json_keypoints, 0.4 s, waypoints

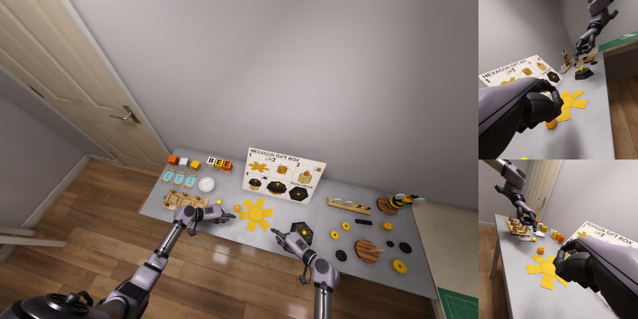R 352 -137 137, 3 41 -91, 64 69 33, 0, tips 32 78 94, 26 110 121, 5 40 64, -11 38 59, -27 36 55. L 350 160 107, 3 -41 -91, -64 69 -34, 0, tips 33 -78 95, 26 -110 121, 5 -40 64, -11 -37 59, -27 -36 55. Base. Camera 224 24 996, 49 18 -85, 35 -94 0
{"right": {"points": [348.5, -186.2, 246.0, 346.0, -143.8, 133.3, 358.8, -130.1, 140.0], "thumb": [32.5, 78.1, 94.3], "index": [26.4, 109.9, 121.2], "middle": [5.0, 39.9, 64.2], "ring": [-11.2, 37.7, 58.9], "little": [-26.7, 35.8, 54.6]}, "left": {"points": [346.5, 209.7, 215.9, 343.9, 166.9, 103.4, 356.7, 153.1, 110.1], "thumb": [32.7, -78.2, 94.5], "index": [26.5, -110.4, 121.4], "middle": [5.0, -40.3, 64.0], "ring": [-11.2, -37.4, 59.0], "little": [-26.7, -35.8, 54.6]}, "base": [0.0, 0.0, 0.000]}

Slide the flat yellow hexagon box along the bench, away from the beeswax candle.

{"right": {"points": [348.9, -186.8, 246.4, 346.5, -144.4, 133.7, 359.3, -130.6, 140.4], "thumb": [33.3, 78.0, 94.7], "index": [26.4, 109.7, 121.3], "middle": [5.0, 39.9, 64.1], "ring": [-11.0, 37.1, 58.8], "little": [-26.6, 35.7, 55.0]}, "left": {"points": [347.3, 209.1, 215.9, 344.5, 166.3, 103.4, 357.3, 152.5, 110.1], "thumb": [32.7, -78.0, 94.7], "index": [26.3, -110.3, 121.4], "middle": [5.0, -40.3, 64.4], "ring": [-11.0, -37.0, 58.6], "little": [-26.6, -35.7, 55.0]}, "base": [48.3, -66.6, 0.199]}
